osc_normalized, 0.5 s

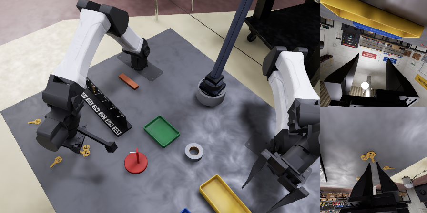R 462 -159 28, 17 -28 -95, 85 52 0, 17. L 269 317 108, 95 -16 -25, 15 99 -7, 75. Camera 615 300 789, -46 -40 -79, -67 74 1

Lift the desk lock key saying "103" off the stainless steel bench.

[-0.001, -0.006, -0.033, 0.004, 0.003, -0.002, 0.54, 0.000, 0.000, 0.000, 0.000, 0.000, 0.000, -1.00]
